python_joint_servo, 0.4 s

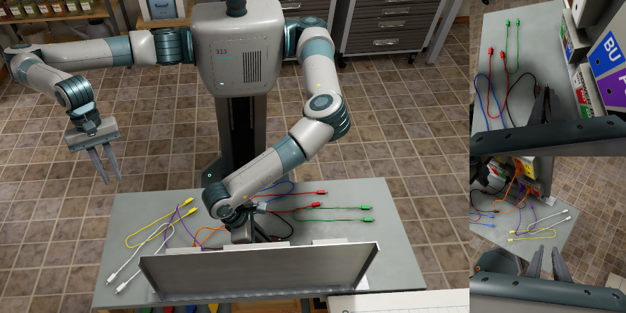R joints 118 73 -101 122 97 -84 30, 527 -385 226, 29 10 -95, 34 -94 0, 22. L joints 97 -1 -112 68 93 -96 154, 670 37 57, 2 45 -89, 100 -3 0, 11. Torso joints 688. Base. Camera 1130 -25 1002, -64 -1 -77, 4 100 -5
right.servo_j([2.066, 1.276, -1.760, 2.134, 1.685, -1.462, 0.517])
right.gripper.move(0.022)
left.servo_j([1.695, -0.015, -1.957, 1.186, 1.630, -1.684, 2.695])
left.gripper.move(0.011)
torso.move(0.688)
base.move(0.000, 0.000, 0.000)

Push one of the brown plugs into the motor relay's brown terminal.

left.servo_j([1.801, 0.129, -1.933, 1.642, 1.586, -1.665, 2.715])
left.gripper.move(0.000)
